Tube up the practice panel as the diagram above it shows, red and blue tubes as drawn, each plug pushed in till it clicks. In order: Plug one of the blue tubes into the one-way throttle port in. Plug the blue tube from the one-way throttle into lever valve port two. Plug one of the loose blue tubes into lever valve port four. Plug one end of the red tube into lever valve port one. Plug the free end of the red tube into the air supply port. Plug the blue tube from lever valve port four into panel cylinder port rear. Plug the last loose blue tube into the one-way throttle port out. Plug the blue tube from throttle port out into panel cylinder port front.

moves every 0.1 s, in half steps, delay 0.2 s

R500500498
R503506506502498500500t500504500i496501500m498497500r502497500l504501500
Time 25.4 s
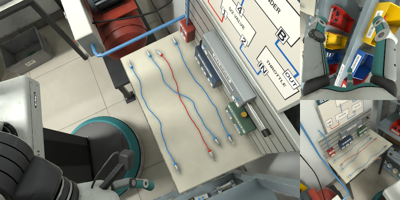C571 R477597217550573454482457412158t500410647i585472647m553573647r447573647l415472647e350524261

R508518519504492500500t500507500i493502500m496494500r504494500l507502500
R512532535508488499500t500510500i491503500m494492500r506492500l509503500
R519542548512484497500t500510500i490503500m494492500r506492500l510503500
R524552561517480496500t500509500i490503500m494491500r506491500l510503500
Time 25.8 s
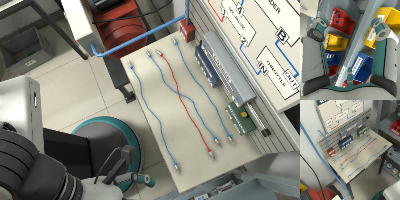C571 R479600220551574457485458410153t500415647i580474647m550568647r450568647l420474647e350524261

R527560571517476496500t500506500i490504500m494491500r506491500l510504500
R526564579519476494500t500505500i490504500m494491500r506491500l510504500
R526566581519476492500t500505500i490504500m493491500r507491500l510504500
R524568581519478488500t500506500i490503500m493491500r507491500l510503500
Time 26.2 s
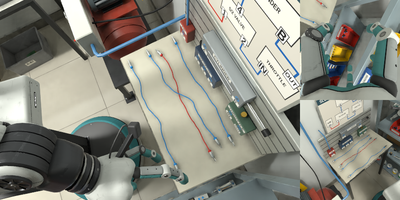C571 R484612234559577474498469405129t500426647i568478647m542558647r458558647l432478647e354523260

R522570581520480486500t500507500i489503500m493491500r507491500l511503500
R519566570518486484500t500508500i489503500m493491500r507491500l511503500
R518560558516490486500t500509500i489503500m493491500r507491500l511503500
R517558552514494485500t500509500i489504500m493491500r507491500l511504500
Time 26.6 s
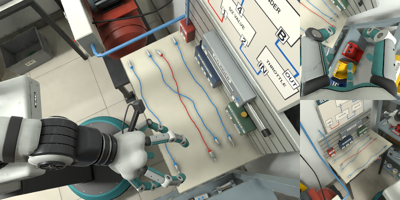C571 R490626252567574493510482402106t500433647i556482647m535547647r465547647l444482647e362523259

R521572548512498483500t500509500i489504500m493490500r507490500l511504500
R526588543512502479500t500509500i489504500m493490500r507490500l511504500
R533598533514504481500t500510500i488504500m493490500r507490500l512504500
R540600526516506486500t500510500i488504500m493490500r507490500l512504500
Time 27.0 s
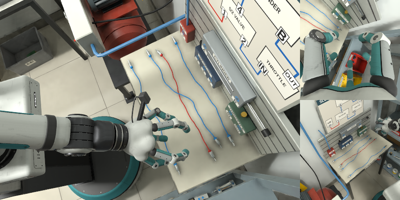C571 R494641263576566502511489401082t500444647i544486647m527537647r473537647l456486647e375524260

R546598521519506490500t500511500i488504500m493490500r507490500l512504500
R548596519523506494500t500511499i488504499m493490499r507490499l512504499
R549594517524504498500t500512499i488504499m493490499r507490499l512504499
R549596517524504500500t500512500i494502500m496495500r504495500l506502500
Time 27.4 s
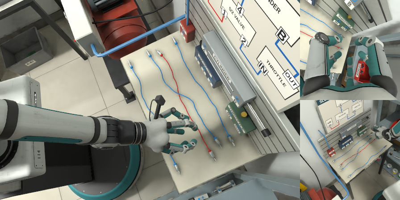C571 R504662269581558506506501400055t500457647i530490647m519525647r481525647l470490647e402533262

R549596515524506502500t500512500i495501500m497496500r503496500l505501500
R547596513522508504500t500511500i497501500l503501500
R545592513518510504500t500506499i498501499l502501499
R541586510514512501500t500506497i488504495m492490495r507490495l512504495
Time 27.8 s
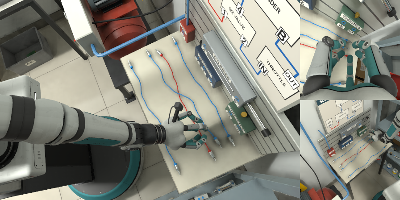C571 R515682273581558512502518402033t500471647i522493647m513518647r487518647l478493647e423550263

R533572509508514501500t500501500i499500500m499499500r501499500l501500500
R525558507502514500500t500501501
R516540504500510498500t500505498i495502497m497495497r504495497l505502497
R508524501498508498500t500500501i503499501m502502501r499502501l497499501
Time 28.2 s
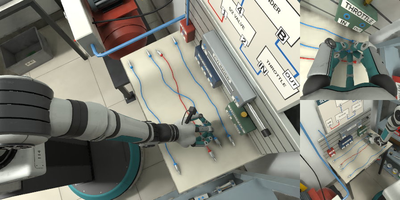C571 R523700275581558509493526404021t500477645i516495645m510513645r490513645l484495645e436566266

R504508500t500500501i502500501m501501501l498500501
R500502500t500502500i497501499m498498499r502498499l503501499
Rt500501500i502499501m502503501r498503501l498499501
R498498498t500501500i502499501l498499501
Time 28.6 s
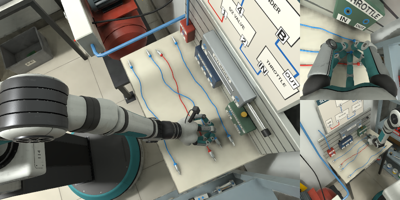C571 R525705276582557505488525404023t500478646i518494646m511515646r489515646l482494646e439573269

hold
hold
hold
hold
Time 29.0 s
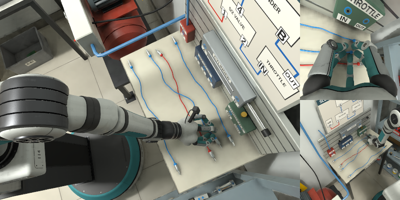C571 R525705276582557505488525404025t500480646i519494647m512517646r488517646l481494647e439573269

hold
R498496498
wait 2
R520502502i499500500l501500500
R542508506t500504500i496501500m498497500r502497500l504501500
R549512509i495502500m496494500r504494500l505502500
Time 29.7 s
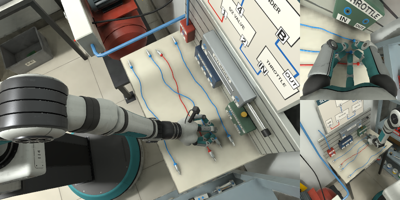C571 R525705276582557505488525404025t500480646i519494647m512517646r488517646l481494647e439573269

R551514509t500504500i495502500m497496500r503496500l505502500
R561518510t500504500i495502500m497496500r503496500l505502500
R569524509t500504500i495501500m497496500r503496500l505501500
R548526507t500504500
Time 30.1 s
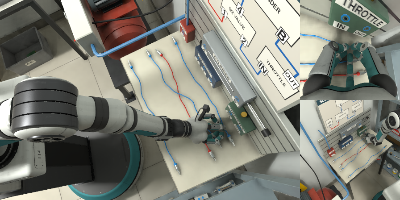C571 R535707278582557505488525404016t500483646i515495647m509513647r491513647l485495647e442578269

R518522502500502502500t500502499i495502498m497496498r503496498l505502498
R492510495501510510500t500507497i490503495m493491494r506491494l511504494
R477504488500518522500t500510494i486504491m491487490r508488491l515506490
R463502484501526526500t500509495i487504492m492489492r507490493l513505492
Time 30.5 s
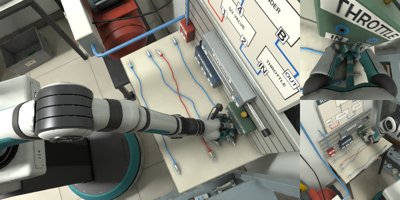C571 R545713279582558504487525404009t500487647i510497646m507510647r494510647l489496647e445587270

R459496484502532522500t500507496i490504493m493491493r506492494l510504493
R461496484503536512500i491503494m494492494r505493495l509504494
R465498484501536506500t500499501i502500501m501501501r498502502l498500501
R473500487500534502500t500501499i497501498m498497498r501498499l503502498
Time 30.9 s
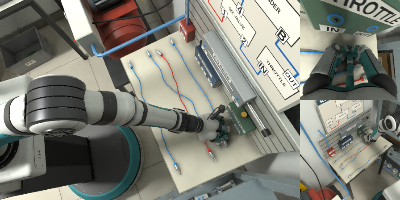C571 R539714276571570491467522408004t500489645i508497645m506508646r495507645l492497646e443582273

R483496492500530502500t500505497i492503495m495493495r504494496l508503495
R490484495498530500500t500507496i490503494m493491494r505492495l510504494
R496472498498532500500t500501501i502500501m500500501r499501501l498500501
R496468502500528500500i503499501m500500501l498500501
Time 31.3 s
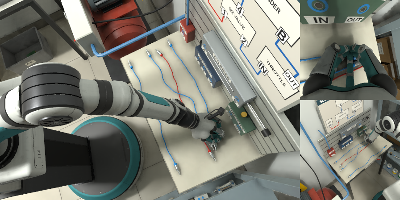C571 R533713273565572475445522419007t500488646i509497646m507509646r495508646l491496646e441581277

R491472505500524498500t500498501i505499501m502502500r497503501l496499501
R487476507498526496500t500495499i507498500m503504499r496505500l494498500
R487478509496530496500t500500499i501500500m500500499r499501500l499500500
R489482509498530500500t500498500i503499501m501502500r498502500l497499500
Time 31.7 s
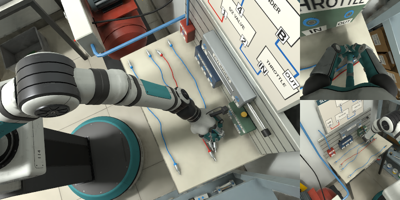C571 R532708273559572462430522432010t500487647i511496646m508511647r493510647l489496647e439579281

R489488509502528502500t500496500i505498500m503504500r497504500l495499500
R491492507502522502500t500493500i506498500m504505500r496505500l494498500
R496496504502518502500
R498498502502512502500l497499500
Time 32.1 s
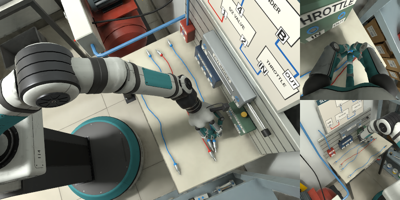C571 R529704275550571450417522448016t500484647i515495647m509513646r491513647l485495647e438579286

R498498500500506500500
R498498498500502500500
R498498498
hold
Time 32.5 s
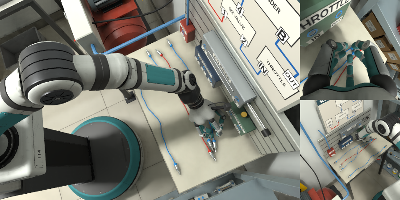C571 R529704276544572446413521456027t500478647i520494647m513517647r487517647l480494647e439581288

hold
hold
hold
R484500496500516500500t500501500m499499500r501500500l501500500
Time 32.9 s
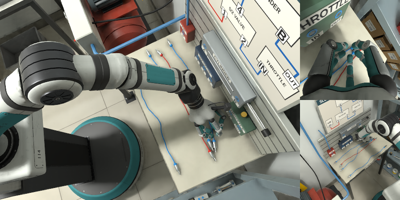C571 R529704276544572446412521457027t500478647i520494647m513517647r487517647l480494647e439581287

R473504493500530500500
R471508489500532500500
R478512480500528500500
R493520471500516500500
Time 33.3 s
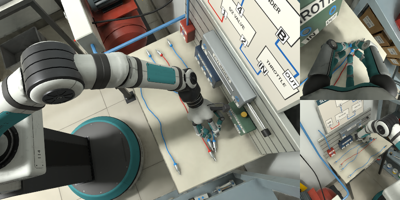C571 R526705276538572442408521466026t500479647i520494647m512517647r488517647l480494647e439583289

R505526466500506500500
R509524473
R506522482
R503514492
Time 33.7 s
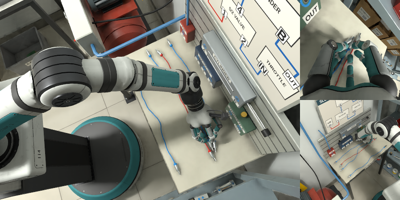C571 R524709271530572437405521478025t500479647i520494647m512516647r488517647l481494647e441588287

R500508498t500502500i498500500m499499500r501498500l502501500
R498506498t500505500i495501500m497496500r502495500l505502500
R498508498
Rt500505500i495502500m497496500r501496500l505502500
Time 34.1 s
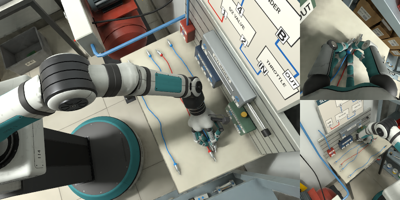C571 R525712269530572437405521479024t500480647i520494647m512516647r490517646l481494647e442591287

Rt500505500i495502500m497496500r501496501l505502500
R498498498t500503500m498498500r498499501l502501500
R498494498t500506497i491503495m495493495r503493496l508503495
R500490498t500506497i491503495m494492495r504492495l509504495
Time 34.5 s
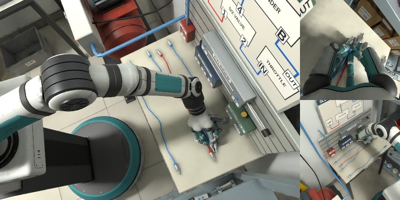C571 R525713269530572437405521479013t500486647i514495647m509512647r494512646l487495647e442591287

R498484498
R498474498r503493497
R498464498t500500501i500500501m500500501r497501501l498500500
R498458498t500503499i496501498m497496498r501495498l505502497
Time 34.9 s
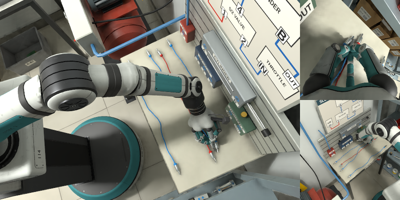C571 R525712269530572437405521479006t500489646i510497645m507509646r495510645l489496646e442590287

R498456498t500500501i500500501m500500501r498500501l500501500
R498466498t500503499i496501498m497496498r502496498l505502498
R498480498t500501500i500500501m499500500r500499500l502501500
R500490498t500501500i499500500r500498500
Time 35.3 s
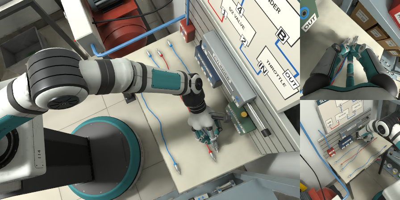C571 R525704269530572437405522478007t500489647i511496646m507509647r493510646l488495647e440583286

Rl502502499
Rr501497500l503502499
Rt500501499l504502498
Rr501496499
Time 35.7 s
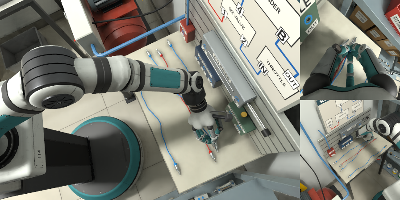C571 R525701269530572437405521478009t500488648i512496647m507510647r493511647l487495648e439582286

hold
Rr501496498l505503497
R496494502500494500500
R495492508500486500500
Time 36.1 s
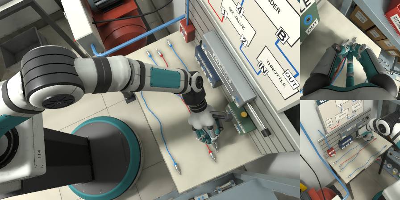C571 R525701269530572437405521478008t500488647i512496647m507510647r493510648l488495648e439582286

R495488512498478498500l505504497
R495486514496474496500r501496498
R495488514494470495500r501496497
R495490512494466495500l506504496
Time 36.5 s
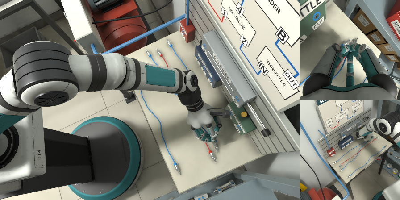C571 R525700271538571440408522467008t500488647i512496647m507510647r494510647l488495647e438579286

R495492508494464495500r500495497
R497492506493464493500l506504496
R498494504493466491500
R498496504495466491500l506505497
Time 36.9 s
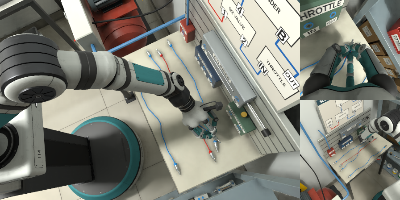C571 R524698274555566449420523444008t500488647i512496647m507510647r494510647l489496647e435573286

R498496502497464494500r500494498
R498496500497464494500
R498496500497464492500
R498496502497464492500l506504496
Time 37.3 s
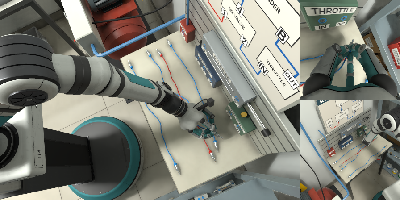C571 R525697275570561463439524425008t500488647i512496647m507510647r494510647l489496647e434569284

R500494502499464492500r500493497
R500494502499464494500m499499499
R500496500499464494500
R500496500501464494500
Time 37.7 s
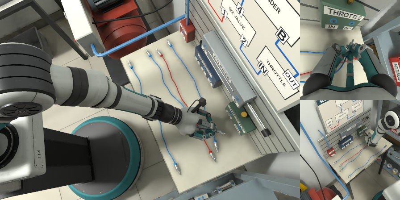C571 R525696277580557481462525411008t500488647i512496647m507510647r494510647l489496647e434567279

R502496502501464494500l506505495
R502496504501464494500r499493497
R503494506501462494500
R505494507502462496500l507505496
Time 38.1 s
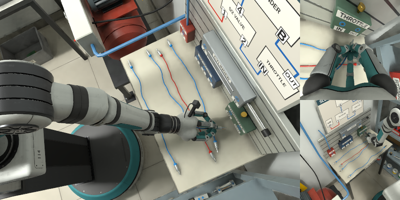C571 R525696278585553503487526404008t500488647i512496647m508510647r494509647l489496647e436567272

R505492507502466496500l507506496
R507492509500468498500
R511492513500474498500
R513492513500480500500r499493498
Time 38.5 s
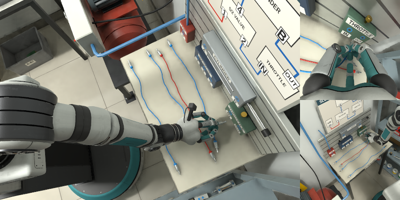C571 R526695281583551525512526404008t500488647i512496647m508510647r494509646l489496647e437568264

R509492513500488500500
R505494509500494500500
Rl508506495
R500496500
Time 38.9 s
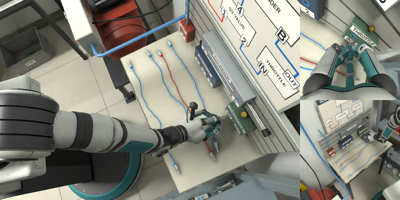C571 R529694284579551535524526407008t500488647i512496647m508510647r493509647l489496647e438569261

Rl508507495
hold
hold
R500500500
R502502504
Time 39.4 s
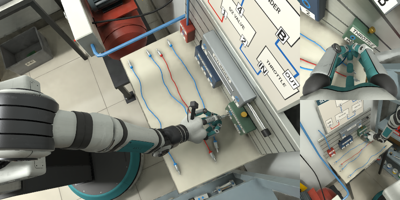C571 R529693284579551535525526407008t500488647i512496647m508510647r494509647l489496647e438568261

R503502506
R504502504
R504500502
R506498503l509507494
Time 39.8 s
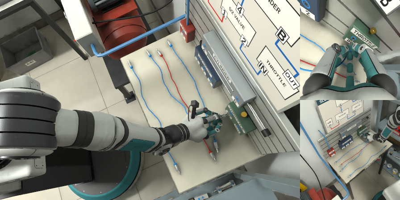C571 R530694285579551535525526407008t500488647i512496647m508510647r494509647l489496647e438569262

R506496503l509508494
R506498503
R506498501r499493497
R506498501
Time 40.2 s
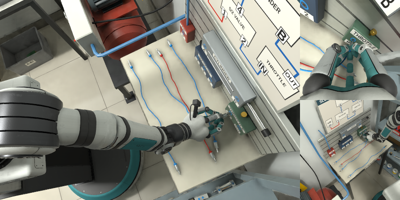C571 R531694286579551535525526407008t500488647i512496647m508510647r494509647l489496647e438570262

R506498503
R506498503
hold
R504496500
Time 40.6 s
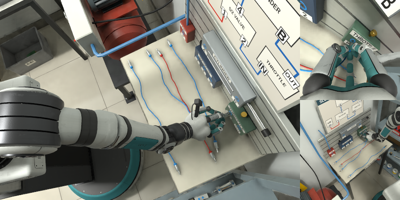C571 R533694286579551535525526407008t500488647i512496647m507510647r493509647l489496647e439571262

hold
hold
R508496503502498500500
R514496505502498502500
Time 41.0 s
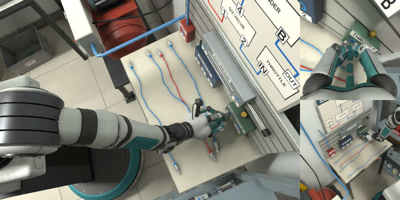C571 R533694286579551535525526407008t500488647i512496647m507510647r493509647l489497647e439571263

R518496506
R521494508r500492497
R523494510l510507493
R523496510
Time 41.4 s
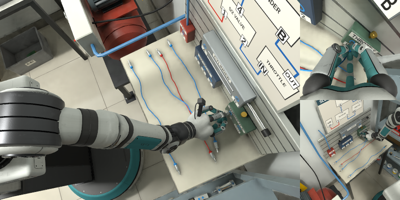C571 R535694287577552536525527407008t500488647i512496647m507510647r493510647l489497647e439571263

R523496510
R525496511
hold
hold
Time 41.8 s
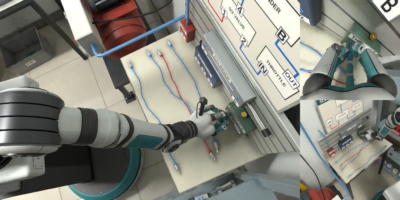C571 R536694288577553535524527407008t500488647i511496647m507510647r493509647l489496647e439572263

R516494506
R506494503r501491497l511508494
R498496500l512508493
R492496497
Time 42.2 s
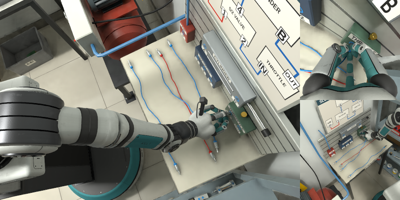C571 R536694288577553536524527407008t500488647i511496647m507510647r492510647l488496647e439572263

R492496497r501491496
hold
hold
R498498500t500499499i501500499m500500499r500493496l509507493
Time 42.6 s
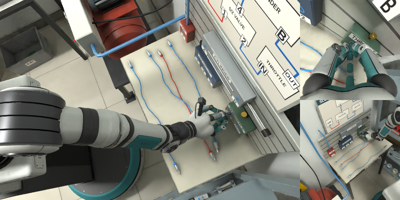C571 R535694287578552536525527407007t500488647i511496647m508510647r494509647l490497647e439571263

R500498500t500496499i504499499m502503499r497497496l505506493
Rt500493500i507498500m504506500r494501497l500504494
R496496498t500490500i510497500m505508500r491505497l495503494
R488492495t500490500i510497500m506508500r489507498l492501495
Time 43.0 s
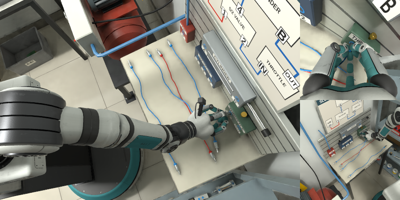C571 R535694288578552536525527407010t500486646i513496646m509511646r494510645l489497646e439571263

R477486490i507498500m504506500r489507499l491500497
R465472484t500497500r491507501l490498501
R459462484500498500500r499505503l493495505
R458472502500490500500r503503503l496495505
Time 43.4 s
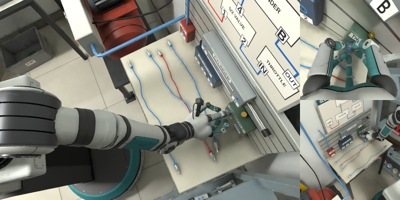C571 R532692286578551536525527407032t500475646i523493646m514519646r483517643l481498640e438569262

R459488524500482500500l499496504
R456500540500472502500
R451502549498466502500t500502500i498500500m499499500r500501501l499499501
R448504553498464502500r502498501l502501501
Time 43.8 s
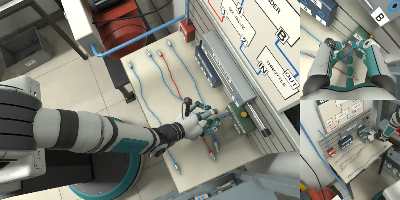C571 R523688289574552543534527410035t500475646i524492647m515520646r484521646l476492646e434563261

R448508555498462504500t500503499i495501498m497496498r502497499l503501499
R450510555498462504500t500501500i499501500m500499500r501499500l501500500
R452510557495462506500t500502500i498501500m499498500r502498500l503501500
R454512560495460506500t500502499i497501499m498498499r503496499l504501499
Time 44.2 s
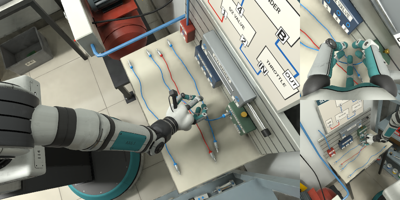C571 R512689301559554560556526421030t500477646i521493646m513518646r486519646l478493646e433562262

R456512558493462505500t500507497i490503495m494492495r507491495l510504495
R456512558493462505500t500501500i499500500m499499500r501499500l501501500
R456510558492462503500t500501500i498501499m499499500r501498499l502501499
R456512558492462503500t500503499i495502498m497496498r503495498l505502498
